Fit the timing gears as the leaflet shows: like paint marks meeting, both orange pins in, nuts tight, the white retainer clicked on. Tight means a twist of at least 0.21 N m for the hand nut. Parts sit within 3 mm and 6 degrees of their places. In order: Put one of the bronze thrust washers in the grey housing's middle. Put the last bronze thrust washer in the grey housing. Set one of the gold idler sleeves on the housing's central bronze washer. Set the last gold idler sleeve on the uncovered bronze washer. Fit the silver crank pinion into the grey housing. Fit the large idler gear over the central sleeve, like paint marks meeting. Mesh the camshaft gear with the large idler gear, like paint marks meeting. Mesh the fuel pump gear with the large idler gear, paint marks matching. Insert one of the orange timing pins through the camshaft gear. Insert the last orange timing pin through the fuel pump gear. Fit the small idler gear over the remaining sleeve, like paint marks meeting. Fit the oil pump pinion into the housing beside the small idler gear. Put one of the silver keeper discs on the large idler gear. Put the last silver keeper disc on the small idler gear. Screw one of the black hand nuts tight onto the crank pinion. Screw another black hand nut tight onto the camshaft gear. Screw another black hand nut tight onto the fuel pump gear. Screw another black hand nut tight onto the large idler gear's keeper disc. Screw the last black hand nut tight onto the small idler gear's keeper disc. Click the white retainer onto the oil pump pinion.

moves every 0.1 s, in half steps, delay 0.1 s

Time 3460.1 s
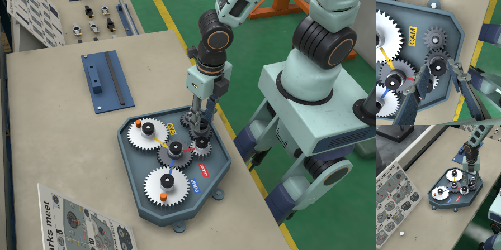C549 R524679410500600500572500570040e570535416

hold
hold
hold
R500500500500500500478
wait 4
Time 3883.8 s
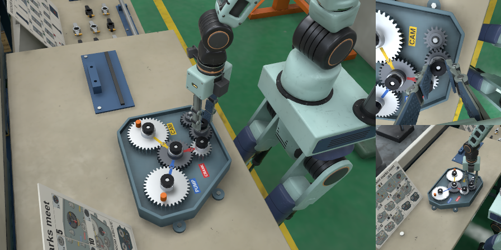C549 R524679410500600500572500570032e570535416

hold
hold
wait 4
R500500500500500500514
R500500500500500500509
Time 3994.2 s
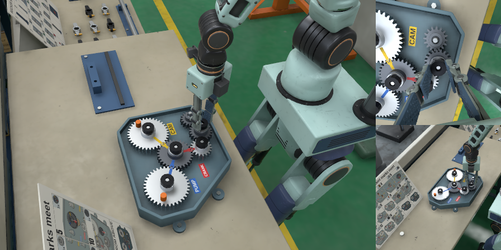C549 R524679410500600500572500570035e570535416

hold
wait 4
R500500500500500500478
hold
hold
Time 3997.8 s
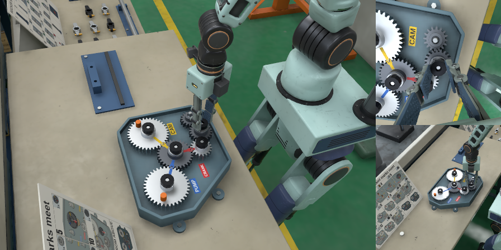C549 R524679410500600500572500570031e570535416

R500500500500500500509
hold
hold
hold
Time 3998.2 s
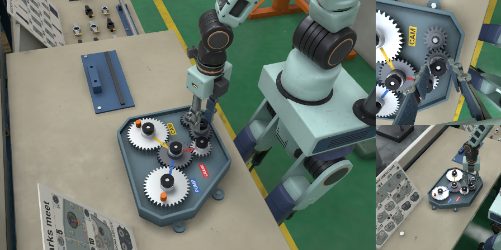C549 R524679410500600500572500570040e570535416

hold
hold
hold
R500500500500500500478
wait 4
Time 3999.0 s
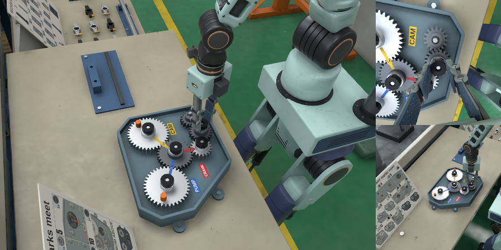C549 R524679410500600500572500570032e570535416

hold
hold
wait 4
R500500500500500500514
R500500500500500500509
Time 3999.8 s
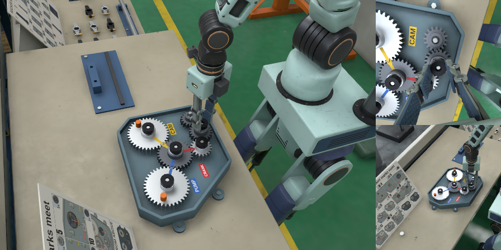C549 R524679410500600500572500570031e570535416

hold
hold
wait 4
R500500500500500500478
hold
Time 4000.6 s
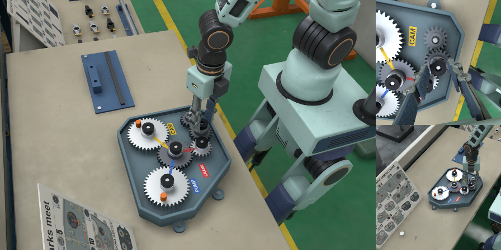C549 R524679410500600500572500570040e570535416

hold
hold
hold
hold
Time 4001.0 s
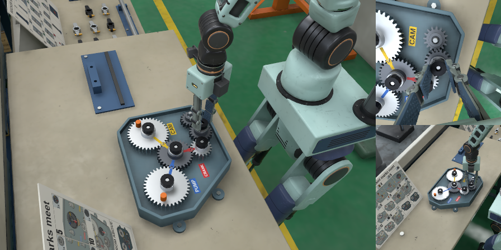C549 R524679410500600500572500570032e570535416

hold
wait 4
R500500500500500500514
R500500500500500500509
hold
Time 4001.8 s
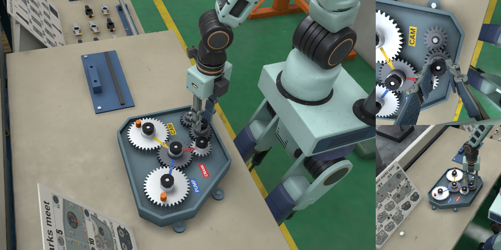C549 R524679410500600500572500570035e570535416

hold
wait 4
R500500500500500500478
hold
hold
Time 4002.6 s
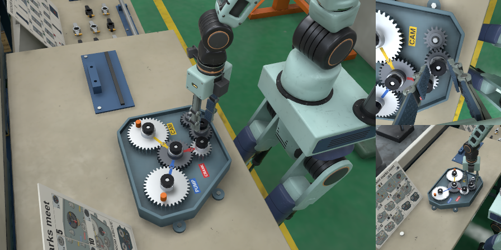C549 R524679410500600500572500570038e570535416

hold
hold
hold
hold
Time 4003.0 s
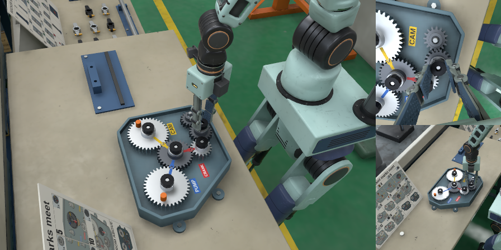C549 R524679410500600500572500570031e570535416

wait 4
R500500500500500500515
R500500500500500500509
hold
hold
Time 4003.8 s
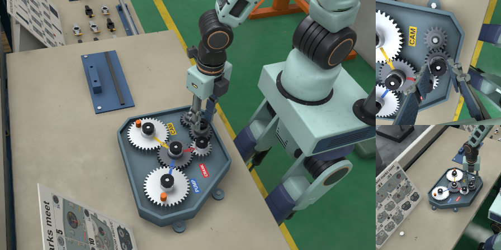C549 R524679410500600500572500570044e570535416

hold
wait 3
R500500500500500500478
hold
hold
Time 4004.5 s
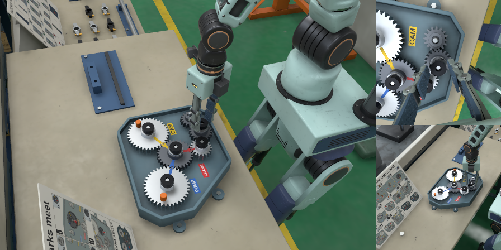C549 R524679410500600500572500570038e570535416

hold
hold
hold
hold
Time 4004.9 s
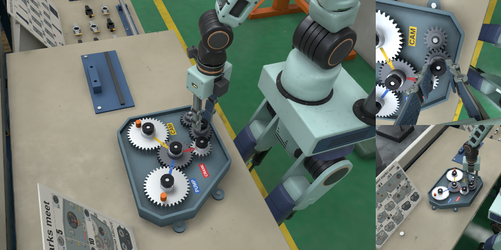C549 R524679410500600500572500570031e570535416

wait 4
R500500500500500500515
R500500500500500500509
hold
hold
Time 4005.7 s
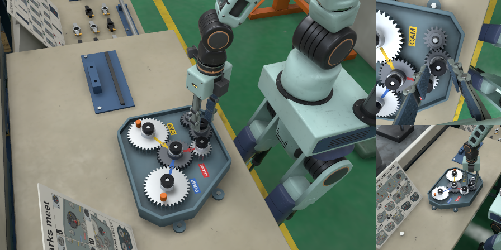C549 R524679410500600500572500570040e570535416

hold
hold
hold
hold
R500500500500500500478
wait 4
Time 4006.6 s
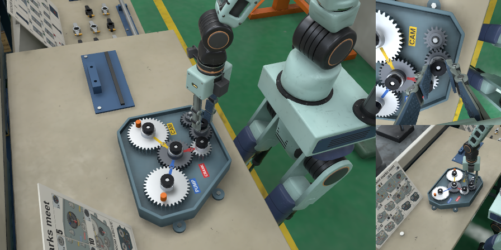C549 R524679410500600500572500570032e570535416

hold
hold
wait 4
R500500500500500500514
R500500500500500500509
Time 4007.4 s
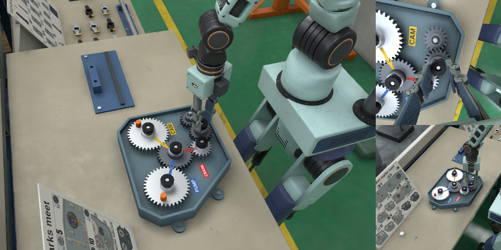C549 R524679410500600500572500570031e570535416

hold
hold
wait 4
R500500500500500500478
hold
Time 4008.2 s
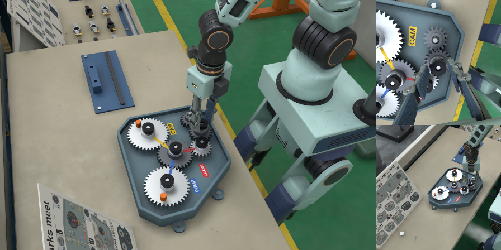C549 R524679410500600500572500570040e570535416

hold
hold
hold
hold
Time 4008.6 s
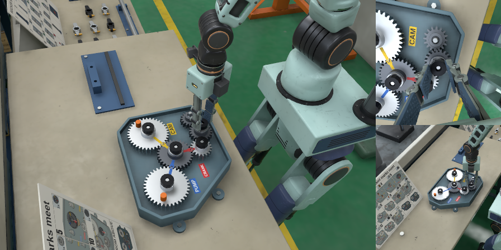C549 R524679410500600500572500570032e570535416

hold
hold
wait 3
R500500500500500500515
R500500500500500500509
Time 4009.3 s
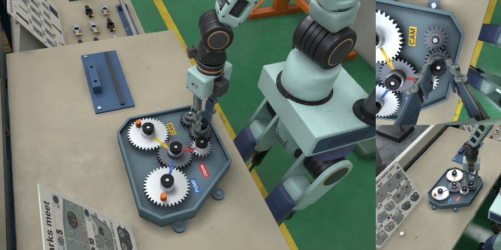C549 R524679410500600500572500570031e570535416

hold
hold
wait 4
R500500500500500500478
hold
